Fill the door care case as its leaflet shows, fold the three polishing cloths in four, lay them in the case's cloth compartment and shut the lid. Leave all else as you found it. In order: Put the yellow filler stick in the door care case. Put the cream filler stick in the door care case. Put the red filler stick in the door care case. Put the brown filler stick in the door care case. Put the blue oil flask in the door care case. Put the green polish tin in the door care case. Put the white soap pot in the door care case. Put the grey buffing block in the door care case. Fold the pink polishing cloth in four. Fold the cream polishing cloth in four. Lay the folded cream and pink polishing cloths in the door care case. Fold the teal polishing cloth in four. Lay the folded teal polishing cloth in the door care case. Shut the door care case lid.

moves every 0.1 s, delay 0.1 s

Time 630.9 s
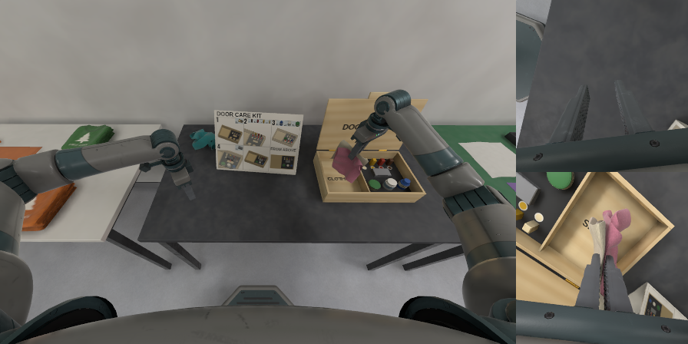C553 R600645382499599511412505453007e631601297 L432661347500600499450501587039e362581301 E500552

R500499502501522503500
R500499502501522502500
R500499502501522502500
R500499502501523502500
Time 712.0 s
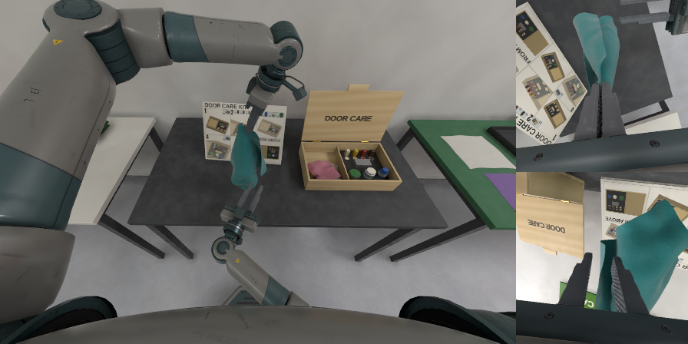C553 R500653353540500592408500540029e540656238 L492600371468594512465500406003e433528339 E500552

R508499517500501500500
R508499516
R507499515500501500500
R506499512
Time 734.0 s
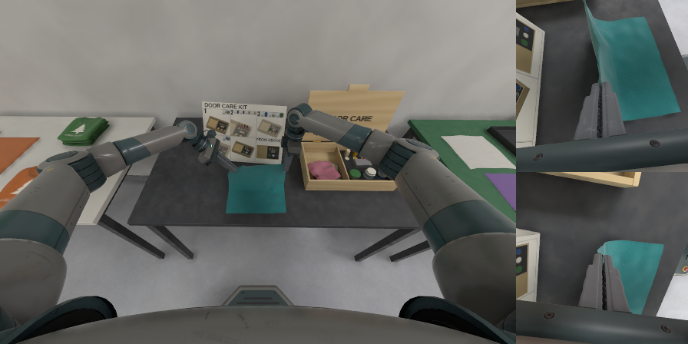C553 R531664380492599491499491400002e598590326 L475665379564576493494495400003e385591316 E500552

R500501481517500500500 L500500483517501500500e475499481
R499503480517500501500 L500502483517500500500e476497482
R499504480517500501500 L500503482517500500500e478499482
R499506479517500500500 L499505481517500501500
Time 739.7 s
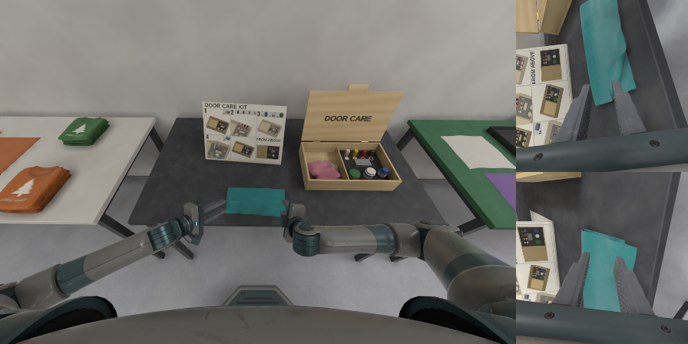C552 R527677340491570571482569430037e618625287 L464676342557550565493582443031e360621248 E500552

R488498506486511513500 L492495494
R488498506486511514503 L491495494
R488498506486511514500e494497509 L490495493
R488499505487510513504e495497509 L490495493
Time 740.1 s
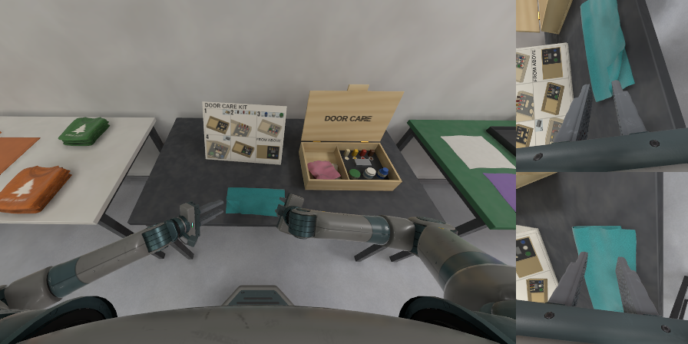C552 R523676342488579560463553424043e615625290 L461675340557550565493582443031e358619246 E500552

R487498505487510513500 L491494493
R487498505486510513503 L491494494
R487497505486511514500 L491495494
R486497505486511514503 L491495493
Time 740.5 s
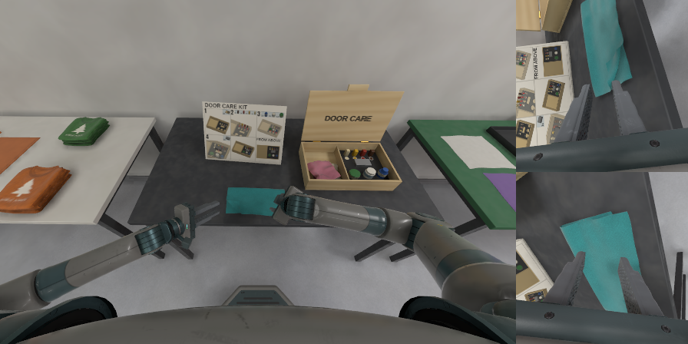C552 R519676344483586549447533422050e613624292 L458673338557550565493582443031e355616244 E500552

R487497505486511513500 L491495493
R487497505487511513504 L491494493
R488498506488512510500 L491494493
R488499506488514507504 L491495493
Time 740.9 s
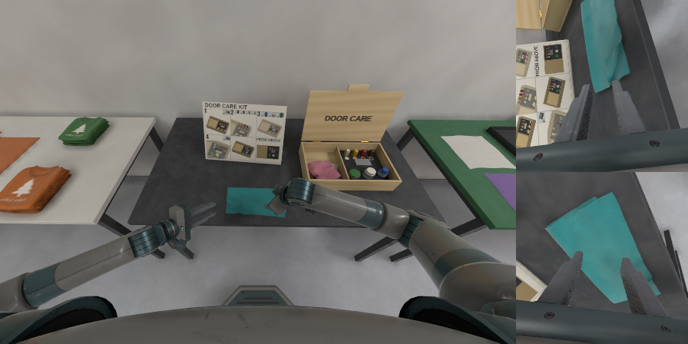C552 R514675346474589537433511427057e611625294 L454672336557550565493582443031e353612242 E500552

R488501506489516503500 L490495494
R489502505489517499503 L490495494
R489503505489518497500 L491494493
R489503505490518496504 L491494493
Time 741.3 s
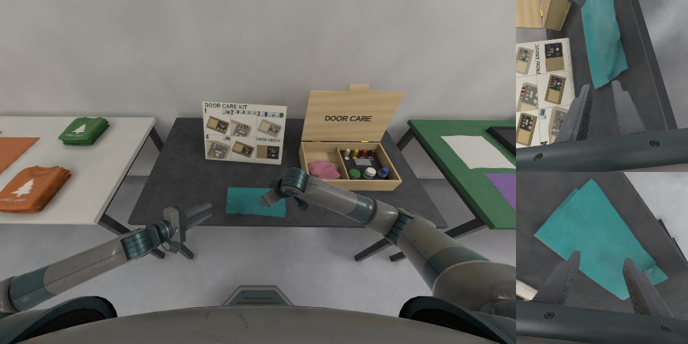C552 R510676349475592529421498439064e604627297 L451670334557550565493582443031e350609239 E500552

R489503505490519495500 L491494493
R489503505490519495504 L491494494e495492492
R489503505489519495500 L491495493e495492492
R490503505489518496503 L491495493e495492492
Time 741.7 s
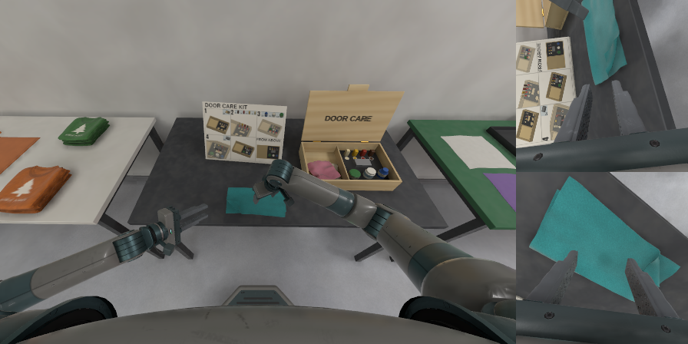C552 R506677351486597521409496459072e591629301 L448669332557550565493582443031e348606237 E500552

R489502505490518496500 L491495493e495491492
R489503504490518496504 L492494493e496492492
R489504503490518496500 L492495493e495491493
R489506503490518496500 L492495494e495491494
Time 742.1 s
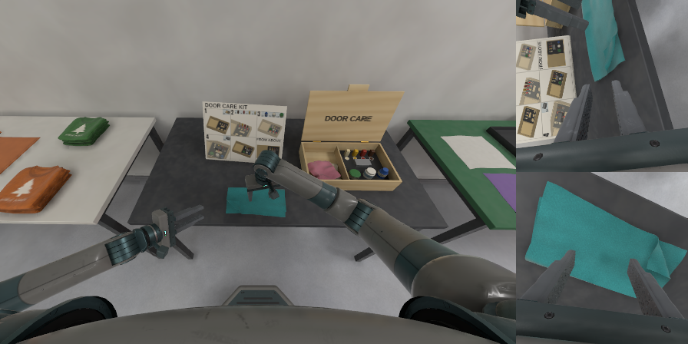C553 R502679353494599511402496480079e579629305 L444667330557550565493582443031e347603233 E500552

R491513503492514496500 L493496495e496492496
R492520502495510497500 L494496496e496493496
R496525501 L496497496
R498524500 L497497497
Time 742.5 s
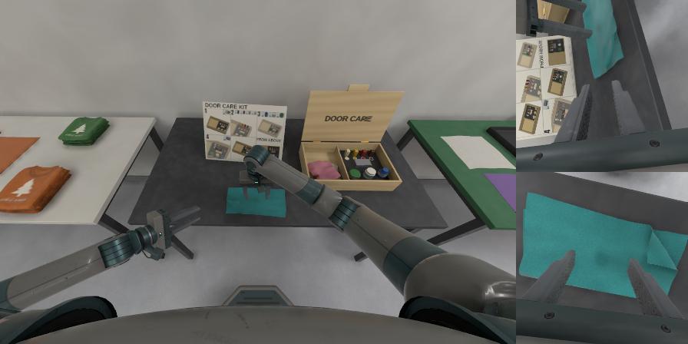C553 R499683354500600501400500497079e569629307 L442666328557550565493582443031e345600231 E500552

R500518500
R501512499
L500499498
hold
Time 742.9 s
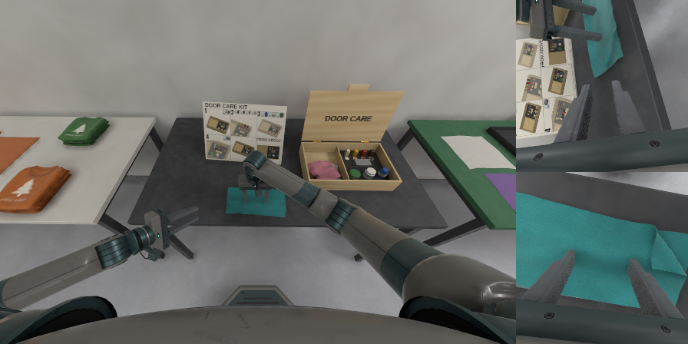C552 R498690354500600500400500499079e567631306 L441666328557550565493582443031e345599231 E500552

hold
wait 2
R501501499
R501502499
R501504499
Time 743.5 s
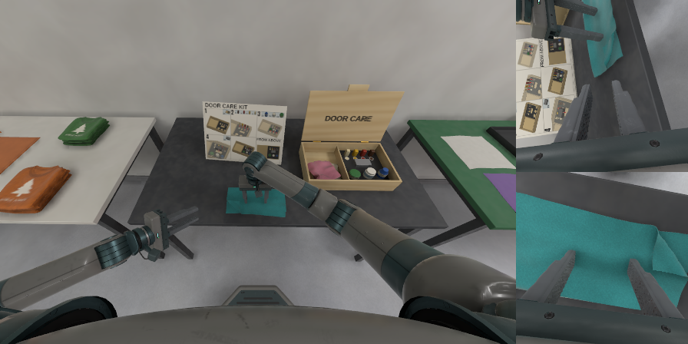C553 R498691354500600501400500499079e567631305 L441666328557550565493582443031e345599230 E500552

R500504499
R500504499
R500504499500500501494
hold
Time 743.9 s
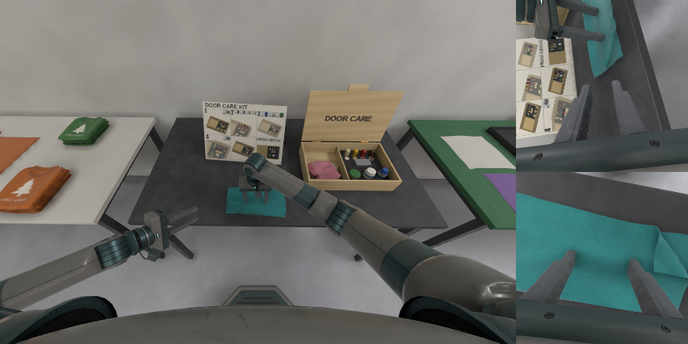C552 R498692354500600501400500499079e567632305 L441666328557550565493582443031e345599231 E500552

R501503499500500500500
hold
R501503499500500500495
hold
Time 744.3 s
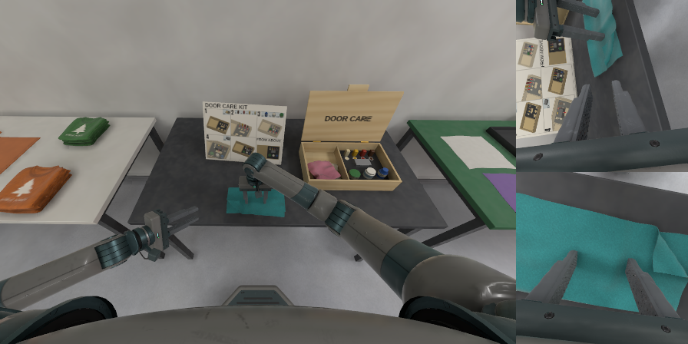C552 R498692355500600501400500499073e567632305 L440666328557550565493582443031e345599231 E500552

R501502499500500500494
hold
R501503499500500500495
hold
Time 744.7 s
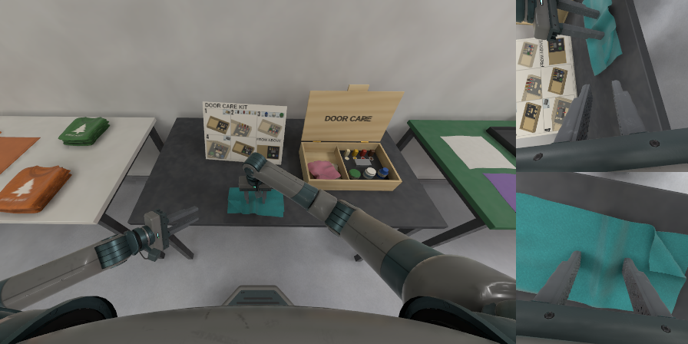C552 R498692355500600500400500499063e567632305 L441666328557550565493582443031e345599231 E500552

R501502499500500500495
hold
R502503499500500500495
hold
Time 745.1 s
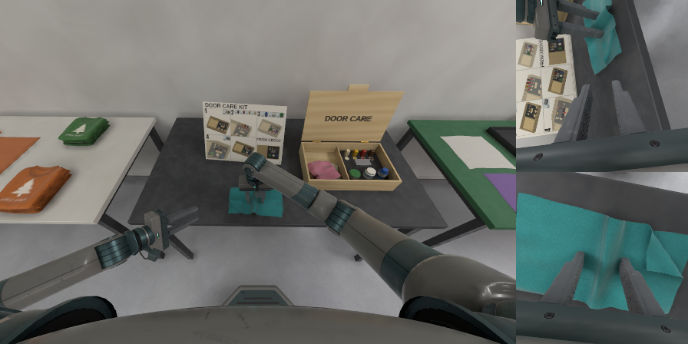C552 R498692355500600500400500499053e567632306 L441666328557550565493582443031e345599231 E500552

R502503499500500500494
hold
R501502499500500500495
hold
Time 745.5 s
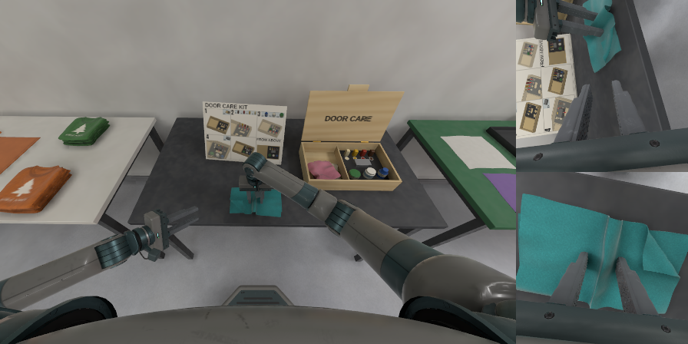C552 R498692355500600500400500499043e567632306 L441666328557550565493582443031e345599231 E500552

R501503498500500500495
hold
R501503498500500500494
hold
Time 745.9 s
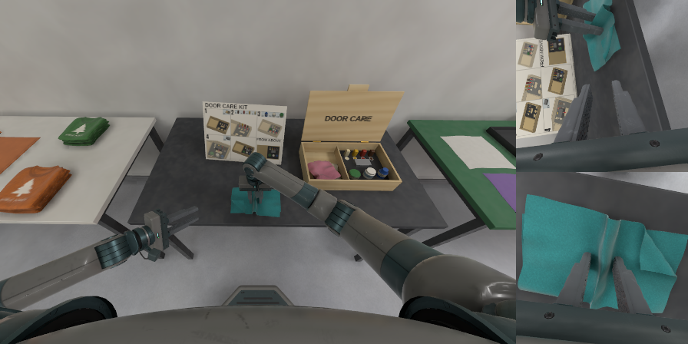C552 R498692355500600500400500499033e567632305 L441666328557550565493582443031e345599231 E500552

R501502499500500500495
hold
R501503499500500500494
hold
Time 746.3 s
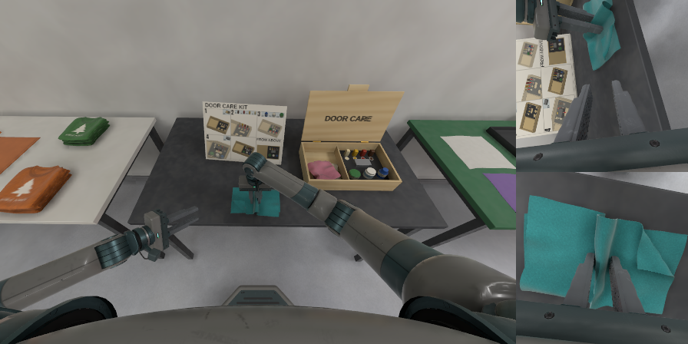C552 R498692355500600500400500499023e567632305 L441666328557550565493582443031e345599231 E500552

R502503498500500500495
hold
R502502498500500500496
hold
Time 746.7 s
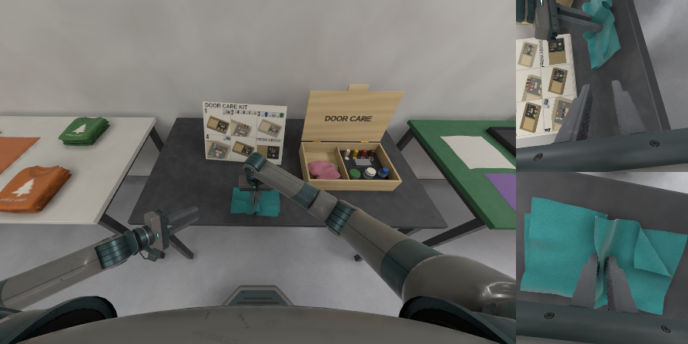C552 R498692355500600500400500499014e567632305 L441666328557550565493582443031e345599231 E500552

R501503499500500500497
hold
R501503499500500500497
hold
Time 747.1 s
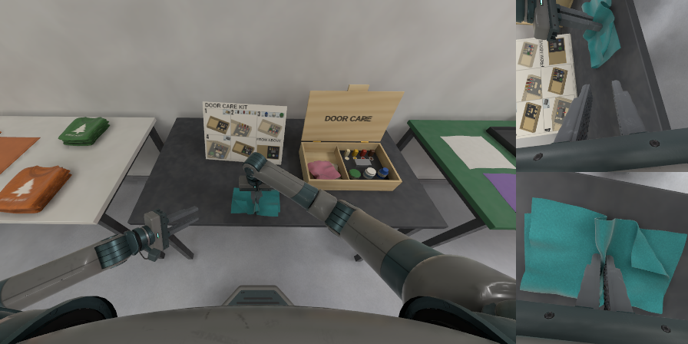C552 R498692355500600500400500499006e567632305 L441666328557550565493582443031e345599231 E500552

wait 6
R501499499
R501497498
R501490498
R501482498
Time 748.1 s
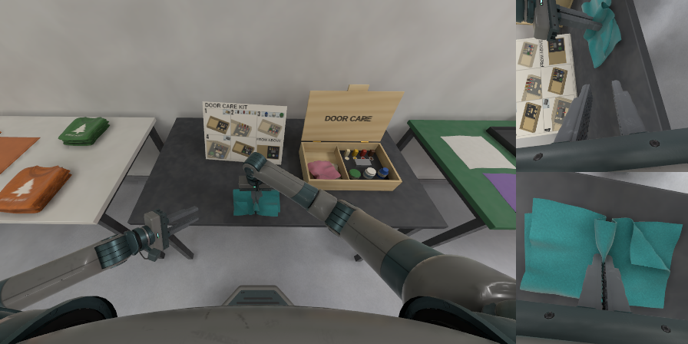C552 R498692354500600500400500499003e567632305 L441666328557550565493582443031e345599231 E500552

R501475499
R502473499
R502472499
R502472499e504487513
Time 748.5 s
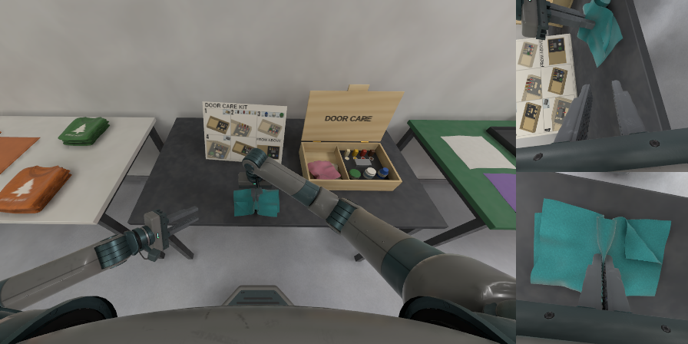C552 R498685354500600501400500499003e568630307 L441665328557550565493582443031e345599230 E500552

R502471499e508481518
R502470500e510477522
R503470499e511475522
R503470499e511474522
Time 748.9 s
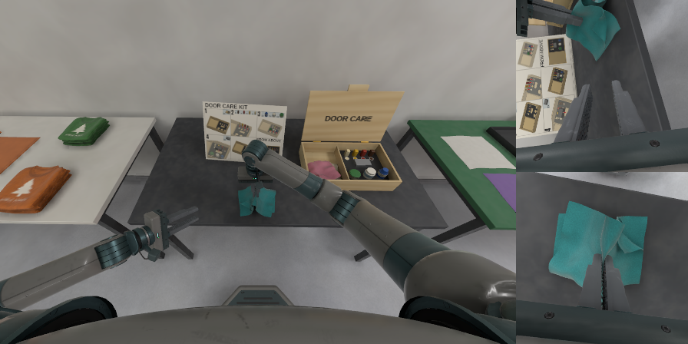C553 R498675354500600501400500499003e570625312 L441666328557550565493582443031e345599230 E500552

R504471499e511472521
R504472500e511472520 L501499499
R503478500e508476517
R502485499e506482512
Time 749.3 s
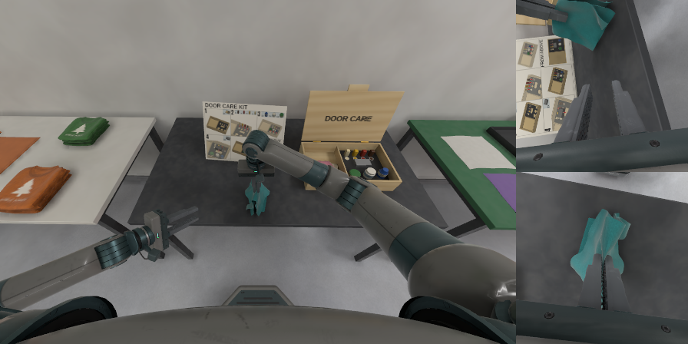C553 R499666354500600501400500499003e574616318 L441666328557550565493582443031e345599230 E500552

R502493499e503490507
hold
R501498499
hold
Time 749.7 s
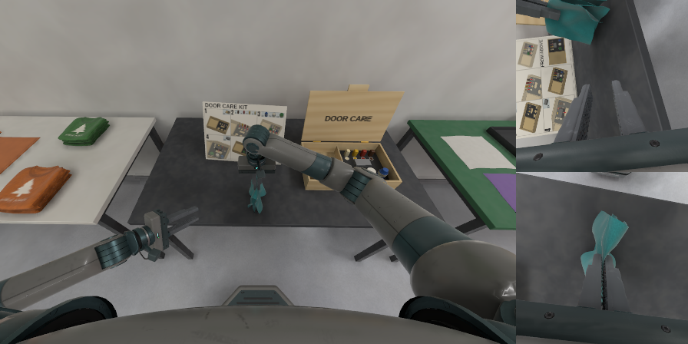C553 R499662354500600500400500499003e576612321 L441666328557550565493582443031e345599230 E500552

hold
hold
hold
hold
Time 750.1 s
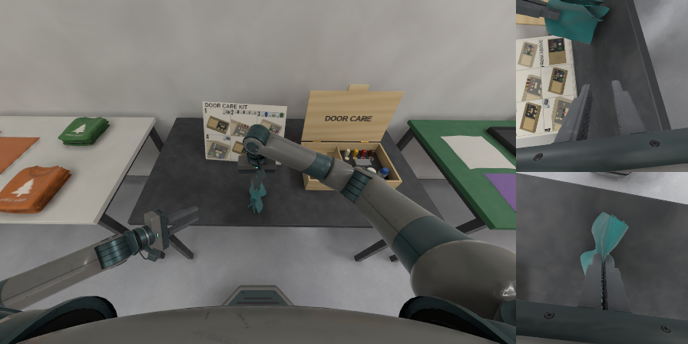C553 R499662354500600500400500499003e576612322 L441666328557550565493582443031e345599230 E500552

hold
hold
hold
hold
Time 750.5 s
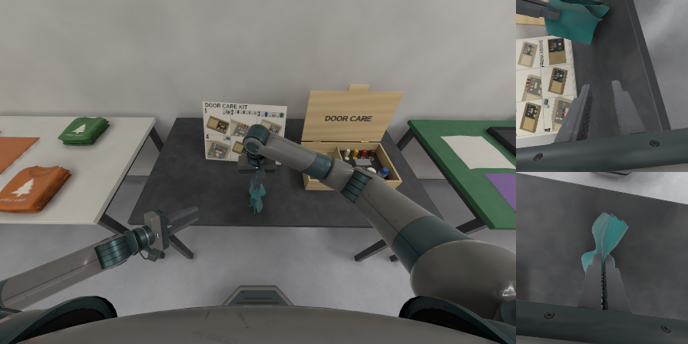C553 R499662354500600500400500499003e576612322 L441666328557550565493582443031e345599230 E500552

hold
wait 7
R503498499500501500500e502496502
R505497500500502500500e505492505
R511492503501505500500e513485507
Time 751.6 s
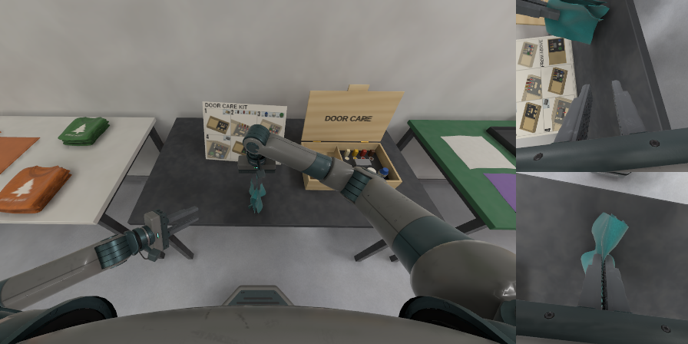C553 R499662354500600500400500500003e576611322 L441666328557550565493582443031e345599230 E500552

R517487506501509501500e520479509
R525481509501513501500e526475509
R531478511501515501500e530472509
R534476512502517500500e532470508
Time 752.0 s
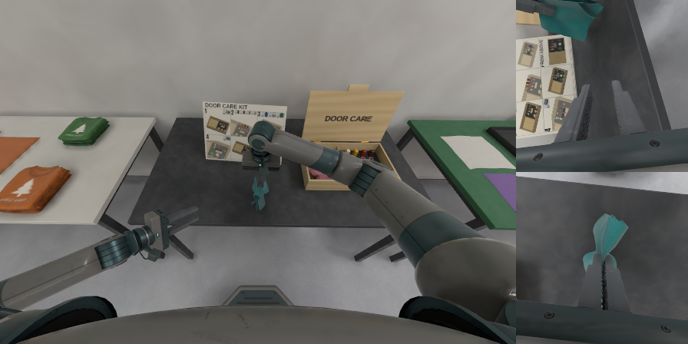C553 R504659356500600502400500508003e582605324 L441666328557550565493582443031e345599230 E500552

R535475513502518500500e531475504
R535476513502518501500
R536478514502518501500
R536482515502518501500
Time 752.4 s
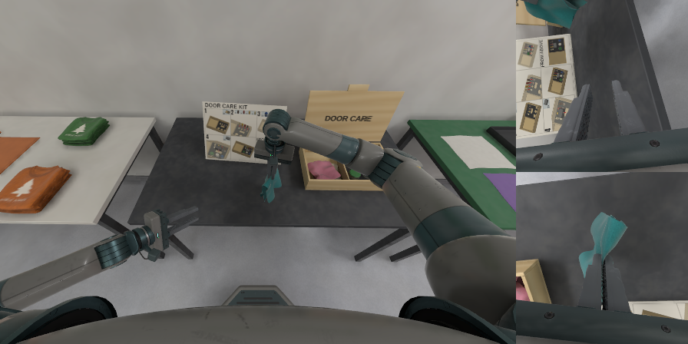C553 R515651361500600504404499529003e593597326 L440666328557550565493582443031e345599230 E500552

R537486517503518501500
R537490518503518502500
R537493518503518502500
R537494518503518502500
